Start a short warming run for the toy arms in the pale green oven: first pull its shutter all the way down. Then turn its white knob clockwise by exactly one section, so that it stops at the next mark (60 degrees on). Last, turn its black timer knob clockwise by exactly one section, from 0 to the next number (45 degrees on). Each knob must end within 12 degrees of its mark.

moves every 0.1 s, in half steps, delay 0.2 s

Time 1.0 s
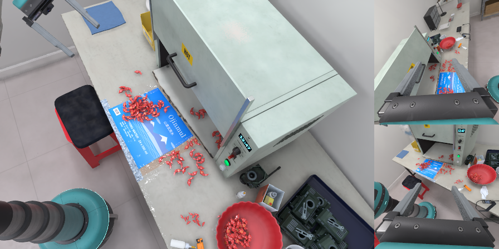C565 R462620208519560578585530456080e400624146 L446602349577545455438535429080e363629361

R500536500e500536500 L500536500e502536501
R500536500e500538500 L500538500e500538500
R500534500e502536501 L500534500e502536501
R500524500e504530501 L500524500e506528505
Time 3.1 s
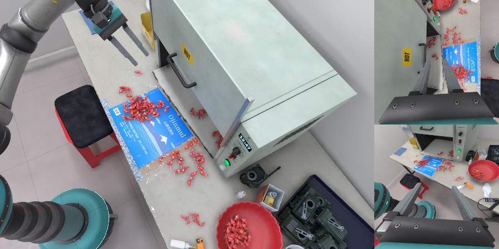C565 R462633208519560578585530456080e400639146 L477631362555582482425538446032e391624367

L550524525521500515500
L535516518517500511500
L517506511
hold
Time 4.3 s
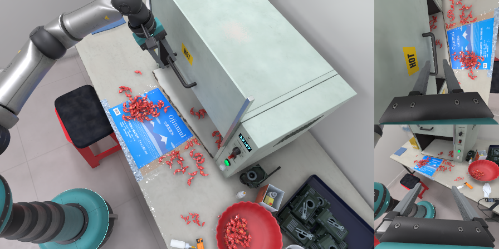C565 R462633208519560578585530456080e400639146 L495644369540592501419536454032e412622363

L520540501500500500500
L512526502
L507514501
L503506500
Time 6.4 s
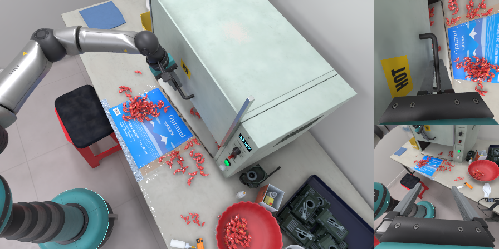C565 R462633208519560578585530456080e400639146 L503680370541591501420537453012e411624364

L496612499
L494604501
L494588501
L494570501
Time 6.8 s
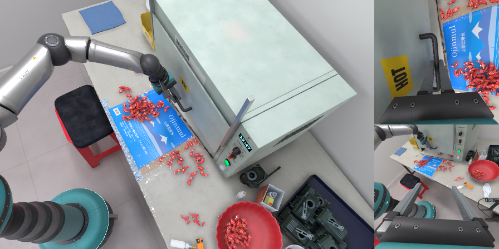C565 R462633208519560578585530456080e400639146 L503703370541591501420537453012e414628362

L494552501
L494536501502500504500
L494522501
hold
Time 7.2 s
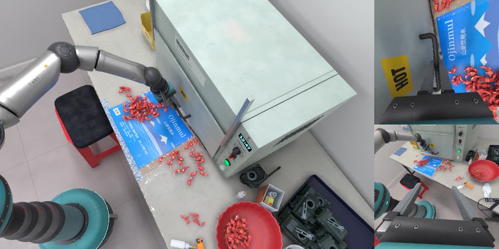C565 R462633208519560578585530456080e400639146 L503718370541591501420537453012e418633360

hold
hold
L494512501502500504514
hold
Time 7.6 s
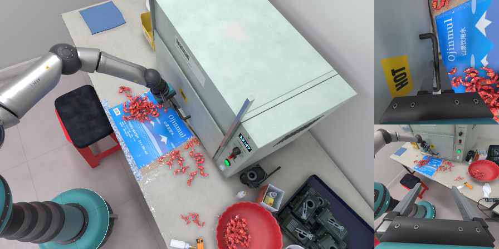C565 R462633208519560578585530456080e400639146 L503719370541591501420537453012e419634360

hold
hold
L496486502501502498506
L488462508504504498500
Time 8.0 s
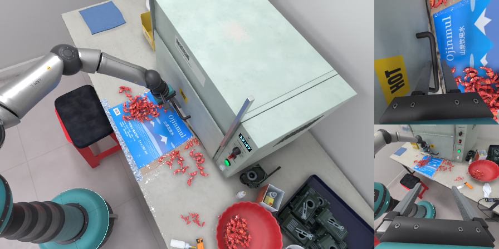C565 R462633208519560578585530456080e400639146 L502721370540592502419536453026e419634360

L479450501499500502500
L474454479487490510500
L472464465478482518514
L474472459475478521500
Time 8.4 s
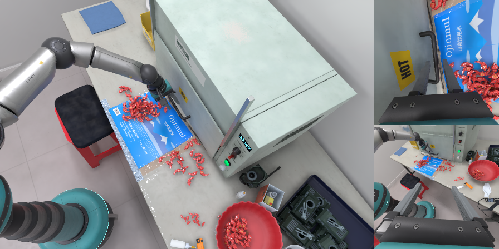C565 R462632208519560578585530456080e400639146 L499713370539592501419535453032e415630362

L474476456475478521500
L475478454475480521500
L475478454475482521500
L476480453475482521500
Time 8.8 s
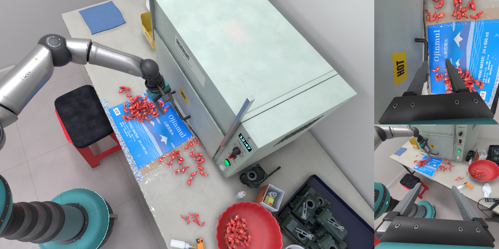C565 R462633208519560578585530456080e400639146 L493706359524596487425510434046e414628363

L478478451474482523500
L478478451476482524500
L481478451476482524500
L481478451476484524500
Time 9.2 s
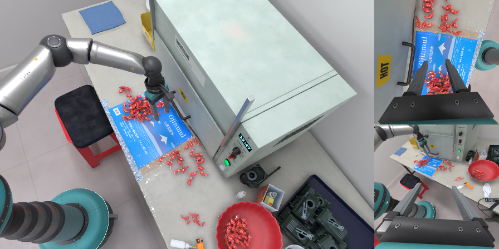C565 R462633208519560578585530456080e400639146 L488702350512596473434488426046e415628362

L481476451477484525500
L482476449477484525500
L482476449474486526500
L482474452476486527500
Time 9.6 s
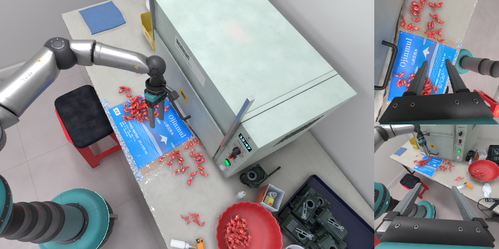C565 R462633208519560578585530456080e400639146 L484697339500590457448463423046e417629361

L485474452476486527500
L485474452476486527500
L485474452477488528500
L486474453477488528500
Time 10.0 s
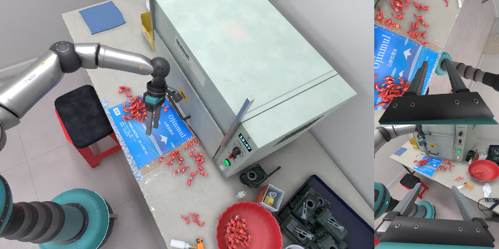C565 R462633208519560578585530456080e400639146 L480692329488580441466441427046e420631360

L490472456477488528500
L490472456477490528500
L491472457477490528500
L493474458476490530500
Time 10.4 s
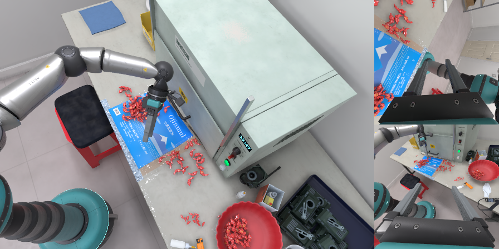C565 R462633208519560578585530456080e400639146 L477686319479565427487424436046e423633358

L494472459476490530500
L496472461477492528500
L496472463479492529500
L496472463478494531500
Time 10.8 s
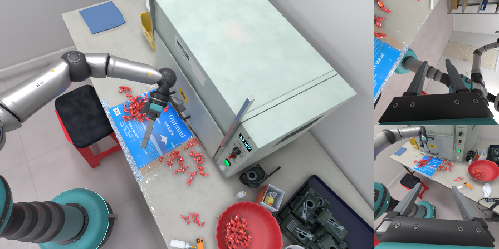C565 R462633208519560578585530456080e400639146 L476680309472546415509414451046e426636355

L498472465476494530500e514510489
L501474467476494530500
L502472468478494531500
L503476471478496531500
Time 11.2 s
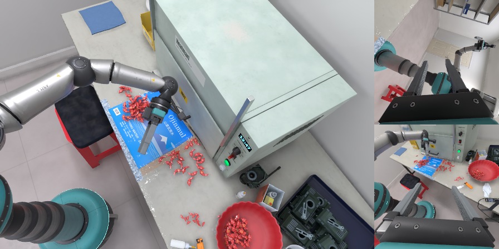C565 R462632208519560578585530456080e400638146 L475673302469524408531411467046e429639353

L504474473478496531500
L506476474478498531500
L506476477477498528500
L508478478476498530500
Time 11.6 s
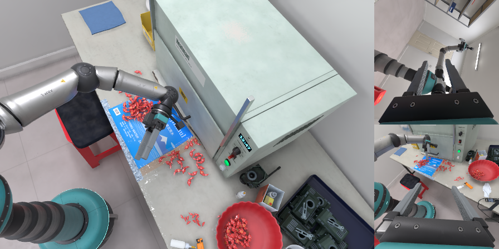C565 R462633208519560578585530456080e400638146 L476667295469497405554418484046e432643350

L508476481478500531500
L508478481478502531500
L509478482476502530500
L510482485476502530500
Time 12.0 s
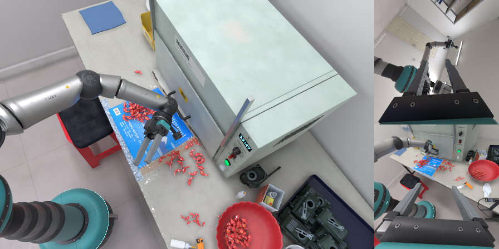C565 R462633208519560578585530456080e400638146 L478662290472475408572430497046e433648347

L510482488476502530500
L512482489476502530500
L513484490475504528500
L513486493475506528500
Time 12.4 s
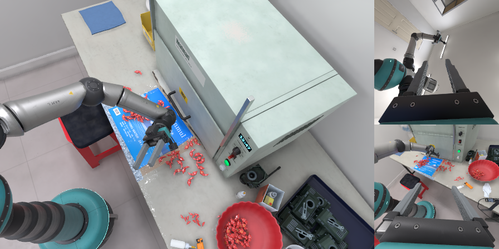C565 R462633208519560578585530456080e400638146 L480659288477455414584446506046e434652344

L509490495481506521500
L504494498491502508500
hold
hold
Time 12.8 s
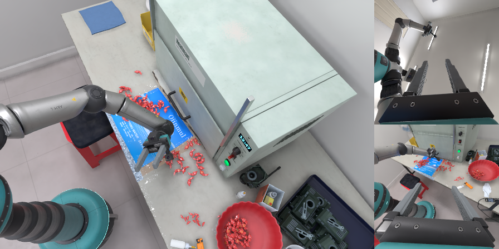C565 R462633208519560578585530456080e400638146 L482656286483439423592463510046e435657340

hold
L507496498490504512500
L513490497478506524500
L514490496473508527500
L514490499473508524500
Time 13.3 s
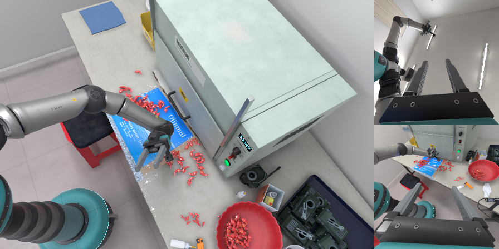C565 R462633208519560578585530456080e400638146 L483655286486434426595469510046e435659339

L516492500473510524500
L517492501473510524500e504518480
L516496503471510523500e504516480
L516496503471512523500
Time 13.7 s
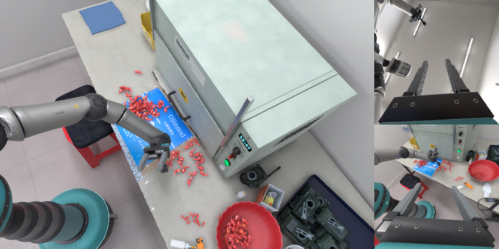C565 R462633208519560578585530456080e400638146 L486653286496419442599489508046e435664335

L517498504471512523500
L518500507471512523500
L518502507470512522500e489530478
L518502507471512520500e485534477
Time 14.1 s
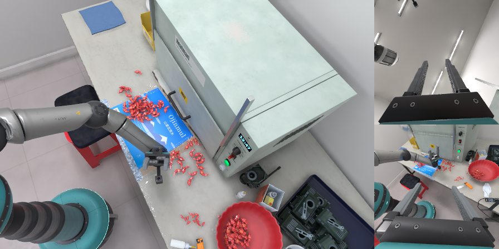C565 R462633208519560578585530456080e400639146 L489652286505409459600505501046e435667331

L518504507469512519500e486530476
L519506508469512519500e490524477
L521508509469512519500
L521508509471512517500
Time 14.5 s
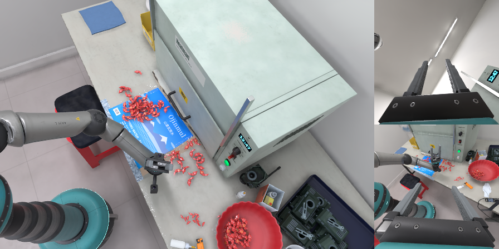C565 R462632208519560578585530456080e400639146 L493653288517404479597519488046e433673326

L522510508471514517500
L522512508468514518500
L521514509468512518500
L522516510469512516500
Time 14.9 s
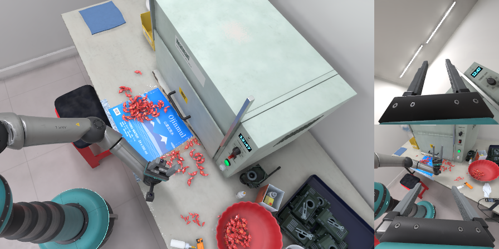C565 R462633208519560578585530456080e400639146 L498655290529404499592528473046e432677322

L525518510469514516500
L525520510467514515500
L524522509467514515500
L524522509467514515500
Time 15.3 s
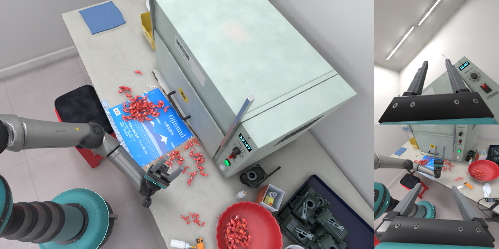C565 R462633208519560578585530456080e400639146 L503658292541411518585531457046e431680318

L525524510467514515500
L525526510469514513500
L527528509469514513500e501502493
L527528509467514512500
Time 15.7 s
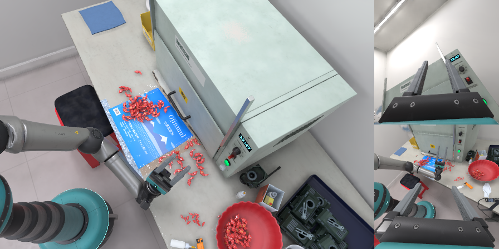C565 R462633208519560578585530456080e400639146 L508663294553422534577527441046e429682314

L527530509467514512500
L527532509467514512500
L527534509466514514500
L527534509466514514500
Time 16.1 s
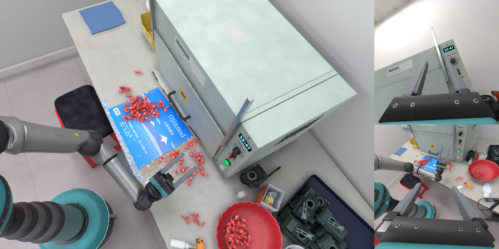C565 R462633208519560578585530456080e400639146 L514669296563437545568517428046e429683312

L527536509467514512500
L526536506466514511500
L526538506466514511500
L526538506466514511500e501498506
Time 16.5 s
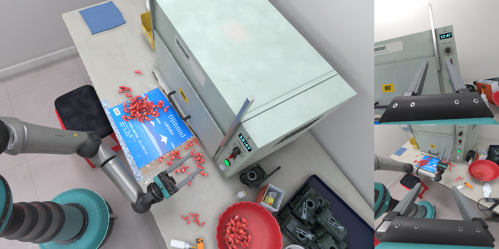C565 R462633208519560578585530456080e400639146 L520678298575458552557501418046e428684312

L525540507467514509500e501496508
L526538506467512509500
L526540506466512511500
L525540504466514511500
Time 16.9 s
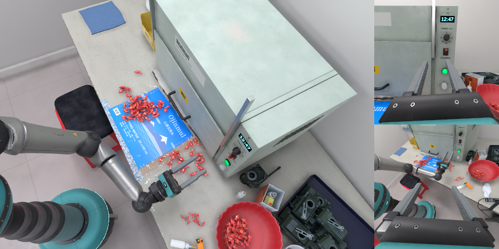C565 R462632208519560578585530456080e400639146 L525685299582475552550485415046e428684312

L525540504466514511500
L523540503466514511500
L522540502465512508500
L520540501465512508500e500494516
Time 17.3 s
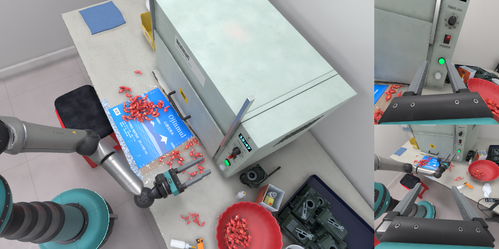C565 R462633208519560578585530456080e400639146 L532695301588497547543464417046e426684314

L520540501465512508500
L519536502465512508500
L517536501465512508500
L514532501468510508500
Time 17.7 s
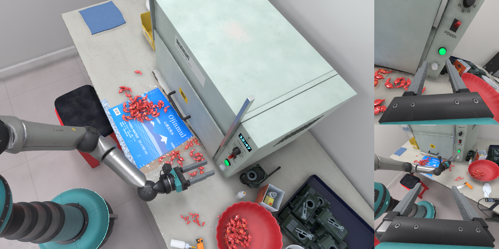C565 R462633208519560578585530456080e400639146 L536703301592511539538448424046e427683316

L507520501481506505500
hold
hold
hold
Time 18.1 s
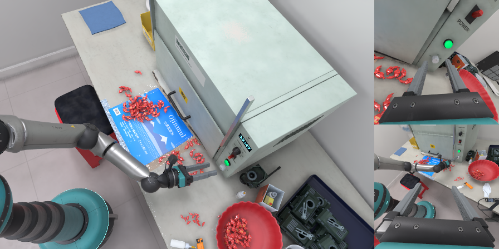C565 R462633208519560578585530456080e400639146 L538709301593523528536434434046e426683319

L504510501490504502500
L507516501483506505500
L506512502487504503500
L502504501
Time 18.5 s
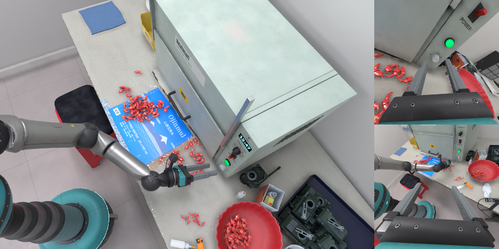C565 R462633208519560578585530456080e400639146 L539710301593525526536431437046e426683319

hold
hold
L519506505
L537512509500498500500
L541512510
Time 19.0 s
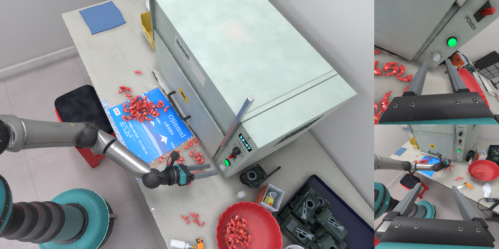C565 R462633208519560578585530456080e400639146 L540712301593527523536429439046e426682319

L534510509e528486481
L523506506
L515504504
L507502501
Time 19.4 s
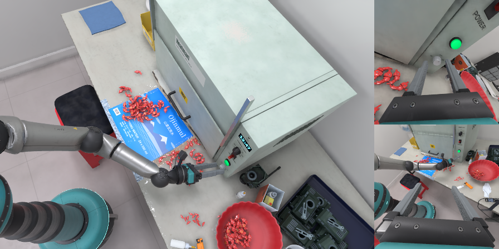C565 R462633208519560578585530456080e400639146 L547714303593527524536429439046e431680315

hold
hold
L499500502500500500460
L499500502501500498460
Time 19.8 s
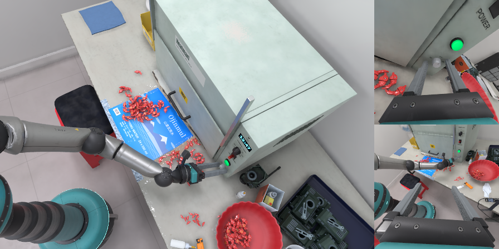C565 R462633208519560578585530456080e400639146 L549714304593527524536429439046e433679314

L500500500500500500460
L501502498500500500500
L500502500
hold
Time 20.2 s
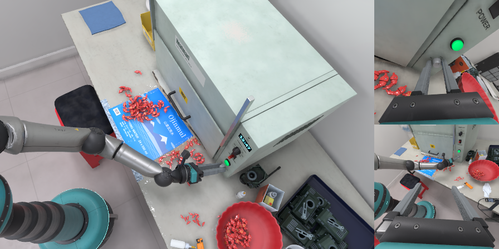C565 R462633208519560578585530456080e400639146 L549714304593526524536429439024e433679314

L500502500503500503500
L500502500514500508500
L500502500526500516500
L499502502533500519500
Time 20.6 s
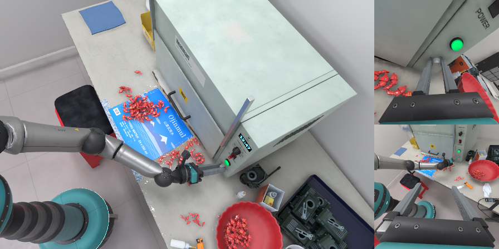C565 R462633208519560578585530456080e400639146 L549714304593527525537431437024e433679313

L499502502535498520500
L499502502535498520500
L499502502535498520500
L499502504533498519500
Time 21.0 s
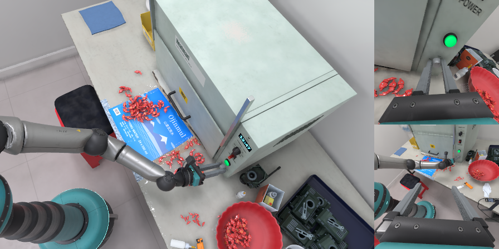C565 R462633208519560578585530456080e400639146 L549714304589533532545454423024e436677312

L499502504533498519500e511498468
L499502504535498520500
L499502504535498520500e510498459
L498502506533498519500
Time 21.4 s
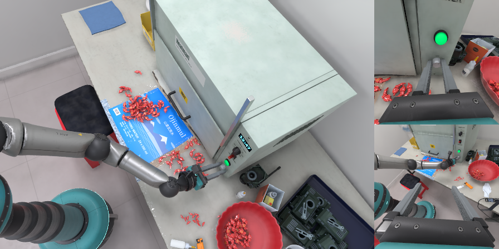C565 R462633208519560578585530456080e400638146 L549714303584536541549482415024e439676307

L498502506533496519500
L498502506535496520500
L499502507533496519500
L498502509520496511500
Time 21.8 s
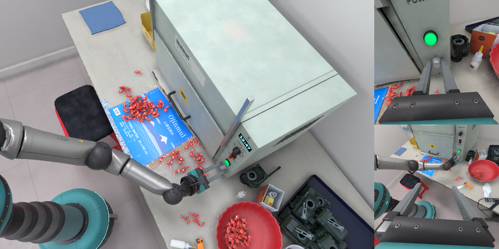C565 R462633208519560578585530456080e400638146 L549714303578537550549512414024e441674300

L498502509506496505500
hold
hold
L498500509500496500514
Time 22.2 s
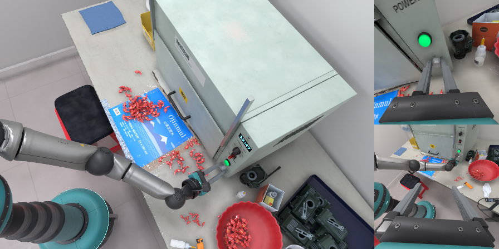C565 R462633208519560578585530456080e400638146 L549714303576536554548526416024e444672295

hold
hold
hold
L499496494498500499508
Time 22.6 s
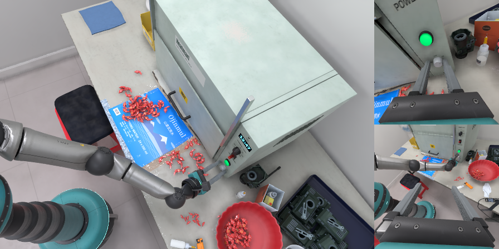C565 R462633208519560578585530456080e400639146 L549715304575536556549527417037e444672295

L483484483497500497500
L465464474495500496500
L459436472493500492500
L463412475492500488500
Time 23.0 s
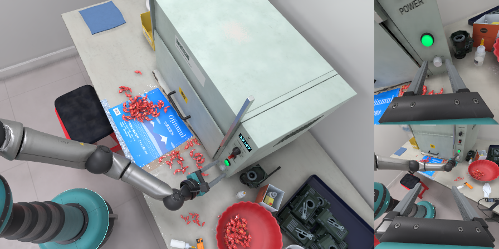C565 R462633208519560578585530456080e400638146 L546712302575536555549525417046e443673296

L474398481493500487500
L482392488493500487500e499498527
L489390494491500485500e507488523
L496390499491502485500e507492508
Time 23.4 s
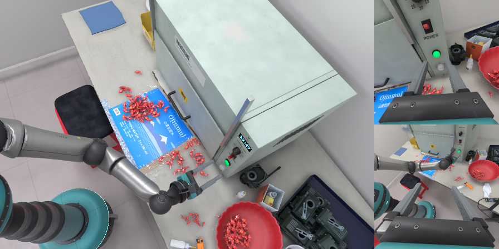C565 R462633208519560578585530456080e400638146 L539693297578533553551516415046e437678304

L500392503493502487500e508494493
L502402504493500489500e513488493
L503418505493500489500e517482498
L502444504496500492500e513486500
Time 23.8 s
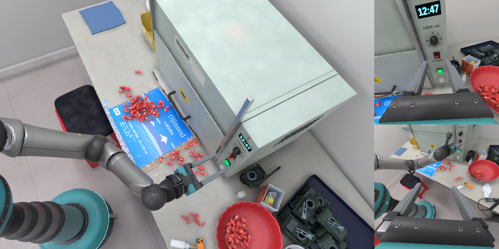C565 R462633208519560578585530456080e400639146 L538670297582528550551505414046e438677306

L502472501
hold
hold
L500500500
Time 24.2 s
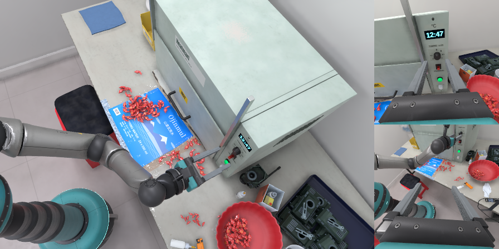C565 R462633208519560578585530456080e400639146 L539659298583526549551501414046e441674306

L503500503
L521506512498500499500
L541512523
L544514525e507496488
L538510523e506496487
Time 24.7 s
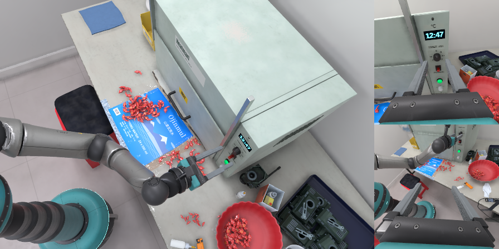C565 R462633208519560578585530456080e400639146 L542660300583526549551500414046e441673306

L527508514
L515504510
L506504505
hold
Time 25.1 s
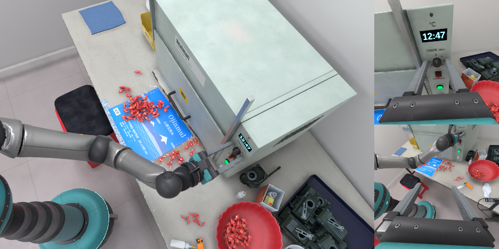C565 R462632208519560578585530456080e400638146 L549663304583526549551500414046e443672304

hold
L500500500500500500460
L500500500500500500460
L500500500500500500460
L500500500500500500464
